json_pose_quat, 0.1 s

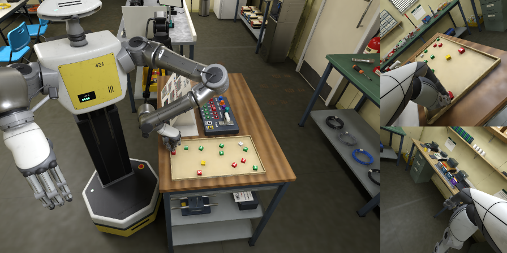R 606 -224 423, 0 0 -100, 100 0 0, 104, tips 9 -10 133, 25 112 135, 7 113 135, -11 113 131. L 382 220 36, 0 0 -100, -59 -81 0, 0, tips 17 -42 135, 18 -56 136, 7 -47 80, -11 -44 71. Base. Camera 1033 -152 899, -59 43 -69, 57 82 3
{"right": {"position": [0.606, -0.224, 0.423], "rotation": [0.001, -0.707, -0.707, 0.001], "gripper": 0.104, "thumb": [0.009, -0.010, 0.133], "index": [0.025, 0.112, 0.135], "middle": [0.007, 0.113, 0.135], "ring": [-0.011, 0.113, 0.131]}, "left": {"position": [0.382, 0.220, 0.036], "rotation": [0.002, -0.950, 0.312, 0.001], "gripper": 0.000, "thumb": [0.017, -0.042, 0.135], "index": [0.018, -0.056, 0.136], "middle": [0.007, -0.047, 0.080], "ring": [-0.011, -0.044, 0.071]}, "base": [0.000, 0.000, 0.000]}

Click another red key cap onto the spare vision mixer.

{"right": {"rotation": [0.000, -0.707, -0.707, 0.001]}, "left": {"position": [0.382, 0.220, 0.033], "thumb": [0.018, -0.047, 0.133], "index": [0.019, -0.051, 0.134], "middle": [0.007, -0.047, 0.077], "ring": [-0.011, -0.044, 0.068]}}
